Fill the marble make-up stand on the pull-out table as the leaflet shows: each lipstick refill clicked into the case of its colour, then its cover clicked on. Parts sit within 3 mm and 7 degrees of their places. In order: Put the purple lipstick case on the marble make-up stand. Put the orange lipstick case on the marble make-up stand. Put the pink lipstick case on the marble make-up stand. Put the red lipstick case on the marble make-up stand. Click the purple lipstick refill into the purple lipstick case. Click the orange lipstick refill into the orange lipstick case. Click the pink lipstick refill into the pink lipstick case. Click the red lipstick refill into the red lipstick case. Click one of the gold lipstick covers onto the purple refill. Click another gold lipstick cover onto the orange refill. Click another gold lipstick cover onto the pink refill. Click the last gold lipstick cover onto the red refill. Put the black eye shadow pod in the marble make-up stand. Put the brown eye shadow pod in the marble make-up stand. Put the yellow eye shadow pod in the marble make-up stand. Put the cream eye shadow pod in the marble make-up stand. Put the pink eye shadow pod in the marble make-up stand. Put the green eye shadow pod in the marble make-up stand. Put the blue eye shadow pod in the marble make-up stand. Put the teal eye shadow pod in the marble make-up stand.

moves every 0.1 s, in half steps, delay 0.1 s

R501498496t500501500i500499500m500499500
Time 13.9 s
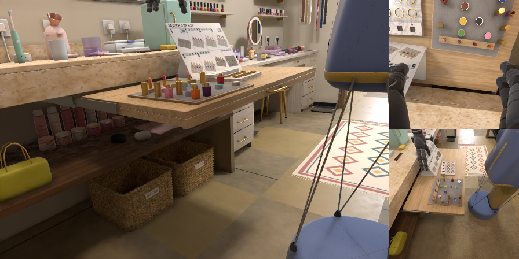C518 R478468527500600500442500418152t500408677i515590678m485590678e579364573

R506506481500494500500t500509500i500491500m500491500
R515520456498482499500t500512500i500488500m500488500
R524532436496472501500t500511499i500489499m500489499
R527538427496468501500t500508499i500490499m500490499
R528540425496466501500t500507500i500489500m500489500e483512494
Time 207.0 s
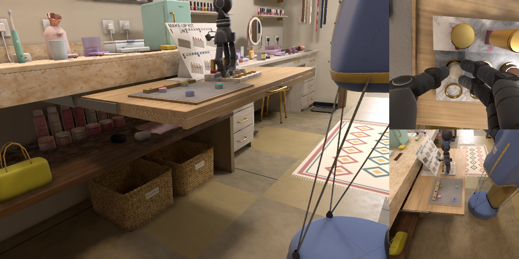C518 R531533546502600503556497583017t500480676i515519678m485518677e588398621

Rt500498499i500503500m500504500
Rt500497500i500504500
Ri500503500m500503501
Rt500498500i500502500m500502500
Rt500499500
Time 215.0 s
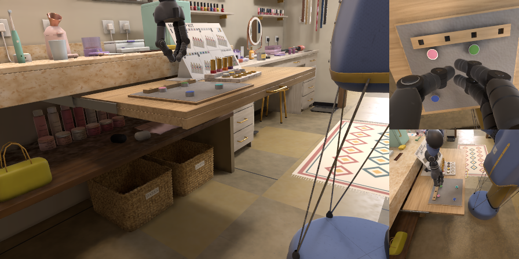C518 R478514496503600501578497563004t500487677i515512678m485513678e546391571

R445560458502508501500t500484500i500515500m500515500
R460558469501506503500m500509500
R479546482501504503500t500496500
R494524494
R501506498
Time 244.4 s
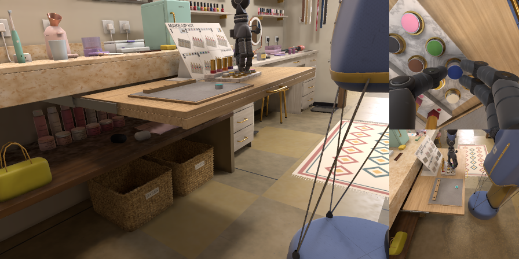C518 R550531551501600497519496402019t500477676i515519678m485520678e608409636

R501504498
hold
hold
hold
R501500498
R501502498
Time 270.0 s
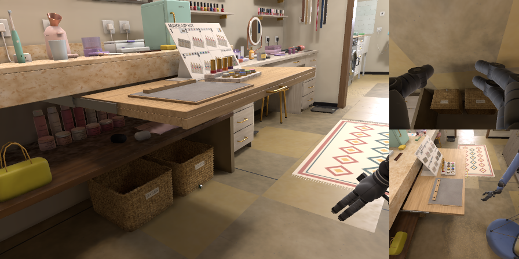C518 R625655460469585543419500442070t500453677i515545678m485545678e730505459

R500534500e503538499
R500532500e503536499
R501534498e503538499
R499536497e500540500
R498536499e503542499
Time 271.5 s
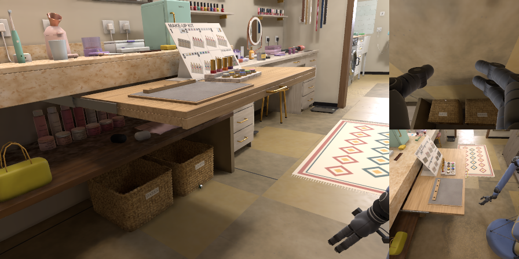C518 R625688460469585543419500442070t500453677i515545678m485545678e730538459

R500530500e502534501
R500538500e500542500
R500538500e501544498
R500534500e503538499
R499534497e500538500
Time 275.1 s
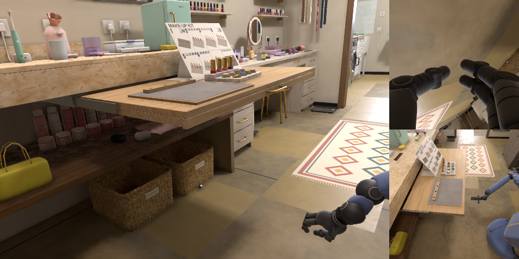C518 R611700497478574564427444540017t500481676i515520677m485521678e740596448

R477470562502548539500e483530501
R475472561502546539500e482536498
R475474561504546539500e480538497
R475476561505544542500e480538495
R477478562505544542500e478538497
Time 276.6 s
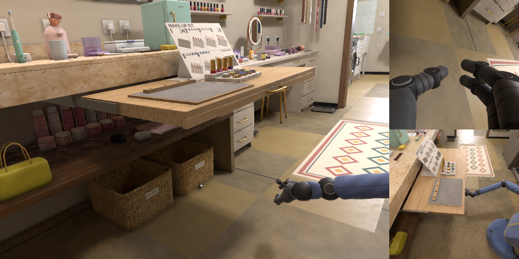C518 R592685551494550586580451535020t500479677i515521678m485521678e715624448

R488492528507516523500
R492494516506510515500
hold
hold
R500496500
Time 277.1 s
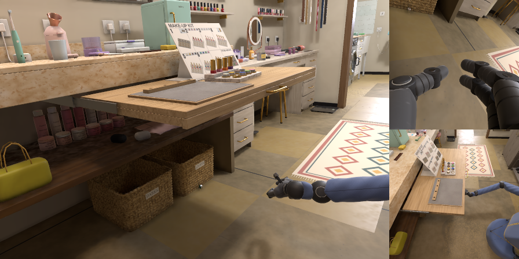C518 R590684555495547588588460526020t500479677i515521678m485521678e711625449

hold
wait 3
R501496498
hold
hold
R500498500
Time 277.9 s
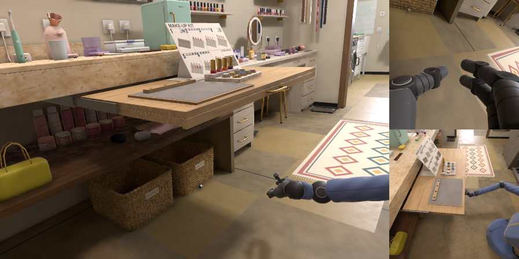C518 R590684555495547588588460526020t500479677i515521678m485521678e711625449

hold
R500500500
R500508500e499516497
R499522497e499530497
R499536497e499542497
R500544500e499546497
R500546500e499548497
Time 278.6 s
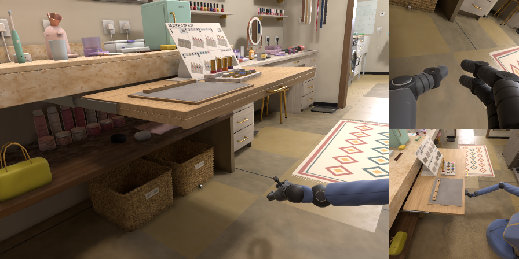C518 R590691555495547588588460526020t500479677i515521678m485521678e711632449

R500544500e499548497
R500538500e499546497
R501538498e499544497
R499536497e499542497
R500534500e499542497
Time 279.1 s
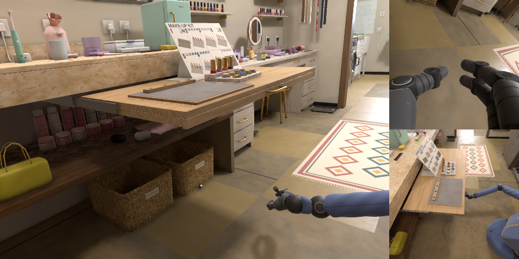C518 R590704555495547588588460526020t500479677i515521678m485521678e711644449

R500534500e501542498
R500534500e501544498
R500538500e499546497
R500538500e499544497
R498536499e499542497
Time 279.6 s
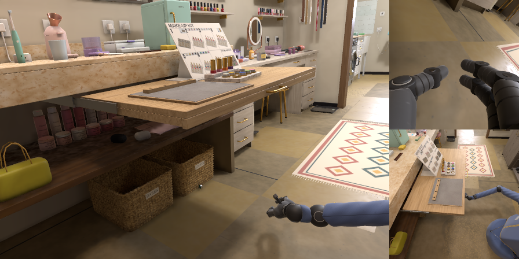C518 R590715555495547588588460526020t500479677i515521678m485521678e711655449

R500532500e501542498
R501524498e503540499
R500510500e503526499
hold
R500496500
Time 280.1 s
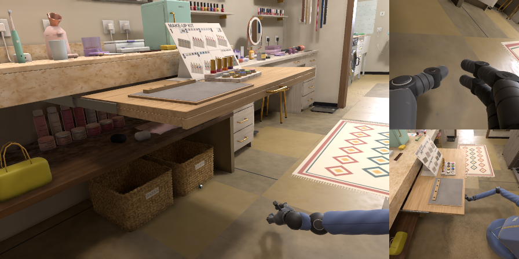C518 R590721555495547588588460526020t500479677i515521678m485521678e712662449

hold
hold
hold
B502499501
B508497504
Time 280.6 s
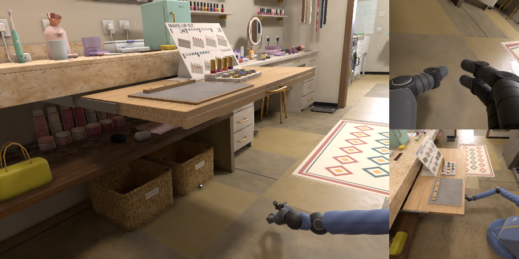C518 R590721555495547588588460526020t500479677i515521678m485521678e711662449

B517494508
B525490512
B533486515
B540484519
B547482522
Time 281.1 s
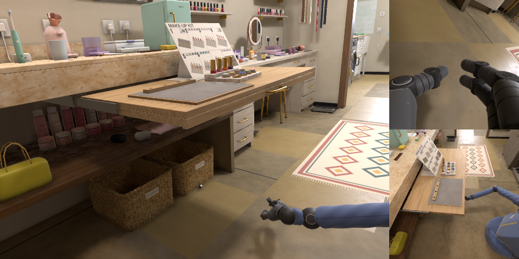C518 R579721570490547588586460531020t500479677i515521678m485521678e706662470

B553480525
B557478527
B561476529
B564475530
B565475531
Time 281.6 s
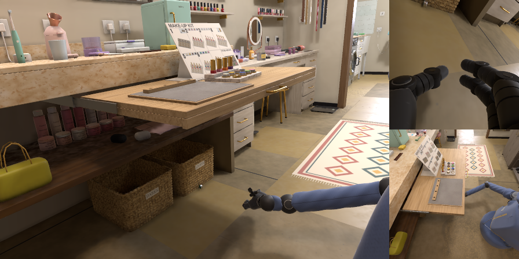C518 R558721595482547587583460539020t500479677i515521678m485521678e691662512

B566475531
B564476530
B561477529
B558478528
B554479525
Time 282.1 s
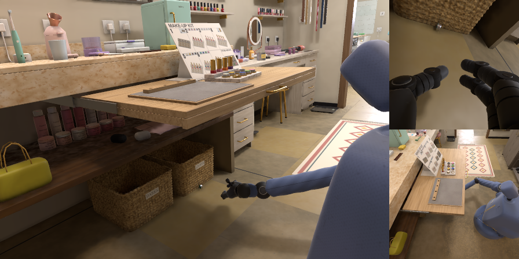C518 R526721626472547584578460549020t500479677i515521678m485521678e671662555

B547481522
B541484520
B534487517
B526490512
B518493508
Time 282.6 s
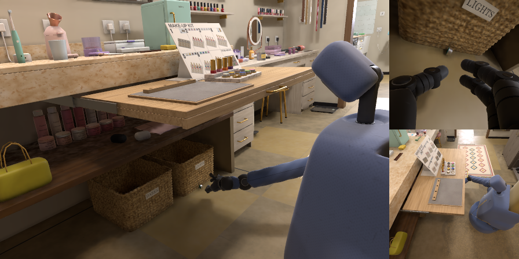C518 R506721641466547582574460554020t500479677i515521678m485521678e656662581

B509496504
hold
hold
hold
hold
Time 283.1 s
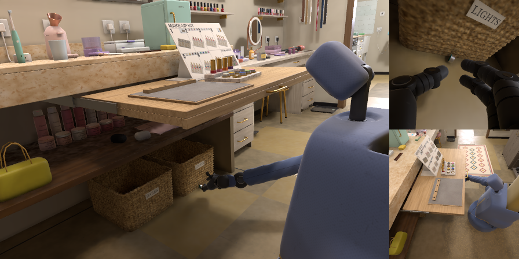C518 R504721643465547581574460554020t500479677i515521678m485521678e654662584

hold
R499500502
R492510518
R486522535
R481530544502498501500e475510494
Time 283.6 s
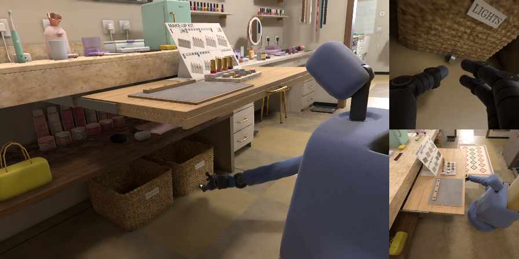C518 R502724647466547581574460554020t500479677i515521678m485521678e652663583

R480530546e472506497
R480528546502498501500e470508494
R483526543e473510493
R487520533499498502500e477508494
R490512522
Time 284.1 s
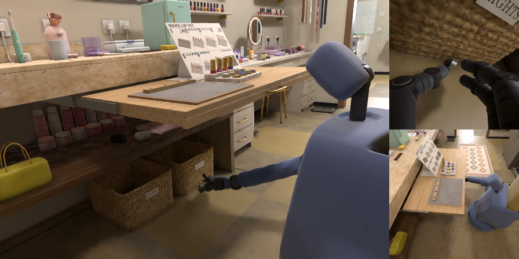C518 R498732658464546581573460555020t500479677i515521678m485521678e644665582

R496502511
hold
hold
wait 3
R499496502
hold
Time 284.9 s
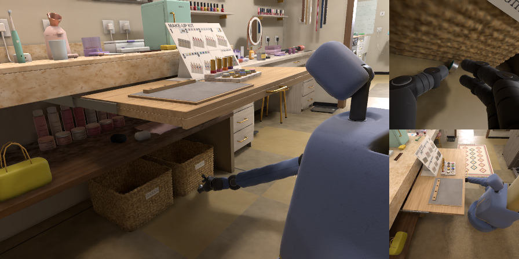C518 R497733660464546581573460555020t500479677i515521678m485521678e643665581

hold
hold
R496508507506500502500
R492518516511500504500
R491520520515500505500
R492514523515500505500
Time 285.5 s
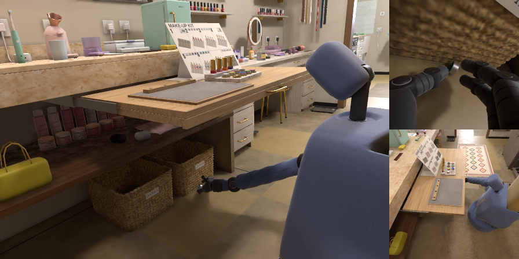C518 R495736662463541583574459553020t500479677i515521678m485521678e639665581

R490512522
R490510522
R492506518e480504495
R495504515e484500497
hold
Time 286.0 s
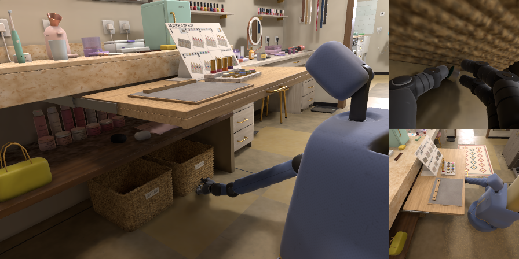C518 R493740669462536585575458551019t500479677i515521678m485521678e633666580

R499498502t500499500
hold
Rt500498500
Rt500503501i500496500m500496500
Ri500495500m500495500
Rt500504501i500495500m500495500
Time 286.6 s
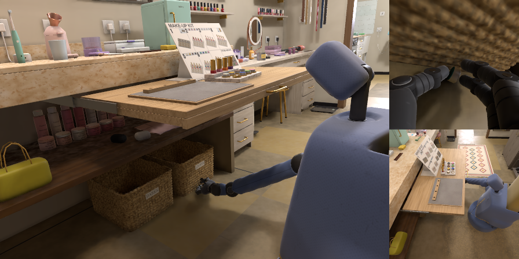C518 R493740669462536585575458551013t500482677i515517678m485518678e633666580

Rt500505500i500495500m500495500
Rt500506500i500495500m500495500
Rt500501500i500495500m500499500
Ri500495500
Ri500495500
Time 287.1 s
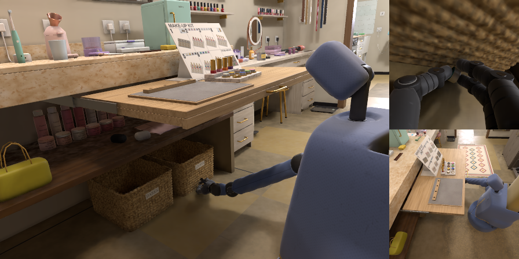C518 R493740669462536585575458551007t500484677i515511678m485516679e633666580

Rt500506498i500498499m500495498
Rt500513495i500493497m500489496
Rt500520491i500489494m500484494
Rt500519491i500489495m500482493
Ri500492496m500481492
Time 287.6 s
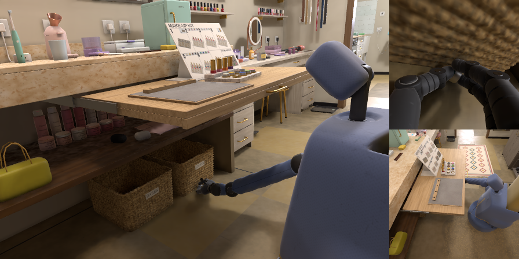C518 R493740669462536585575458551000t500489676i515502674m485517679e633666580

Rm500480492
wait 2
R501492498
R501486496
R504482493
R506484489
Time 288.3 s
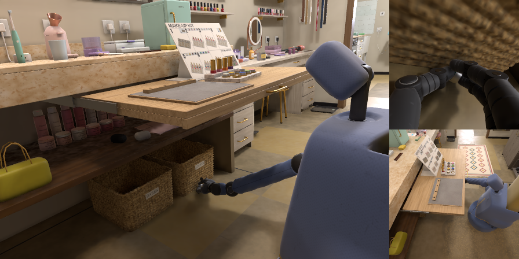C518 R493738668462536585575458551000t500489676i515501674m485517679e634665580

R506486489
R505488491502500501500
hold
hold
hold
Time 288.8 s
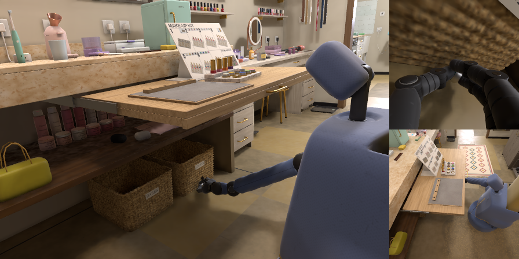C518 R494736666462536585575458551000t500489676i515501674m485517679e636665581

B498500500
Rt500515493m500479491 B492500500
B483500500
B473500500
B464500500
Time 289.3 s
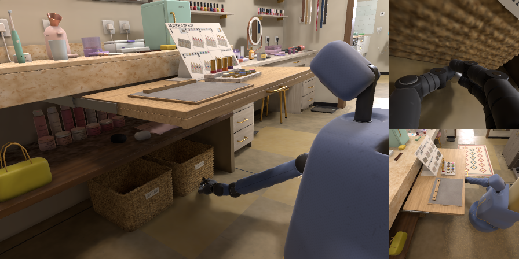C518 R499736659462536585575458551000t500489676i515501674m485517679e640665575

B456500500
B449500500
B443500499
B438500499
B434500499
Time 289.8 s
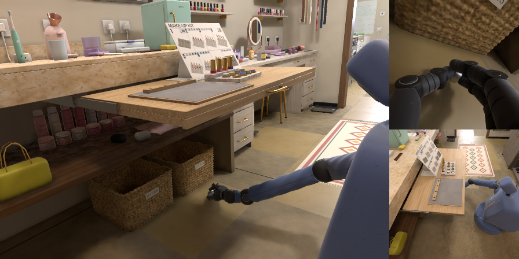C518 R516736634462536585575458551000t500489676i515501674m485517679e656665551

B432500500
B431500500
R500496500 B432500499
B433500499
B437500499
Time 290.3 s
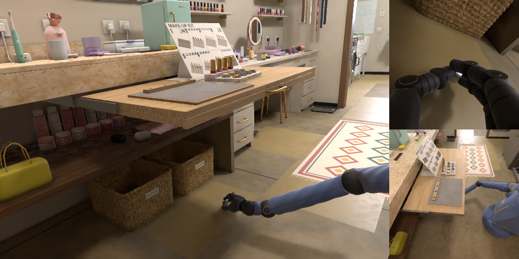C518 R535736606462535586575458551000t500489676i515501674m485517679e677665520

B441500499
B447500500
B453500500
B461500499
B470500499
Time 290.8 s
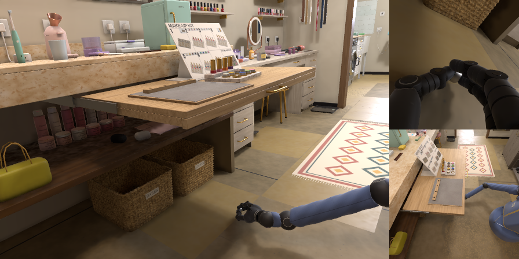C518 R551736583462535586575458551000t500489676i515501674m485517679e692665497

B480500500
B489500500
hold
Rm500478491
hold
